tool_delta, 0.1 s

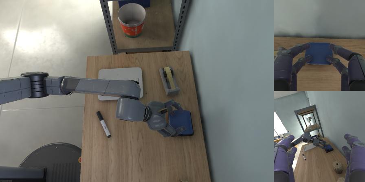R 83 595 -158, 13 7 99, 95 26 -14, 151, tips 22 -87 176, 22 87 176, -22 87 176, -22 -87 176. L 142 871 224, 74 67 4, 5 0 -100, 57, tips 22 39 176, 22 -38 176, -22 -34 175, -22 34 175. Camera 955, -3 92 38, 100 3 0

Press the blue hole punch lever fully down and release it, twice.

R499503501500500500500 L508499497500499500544t500525500i500474500m500457500r500542499
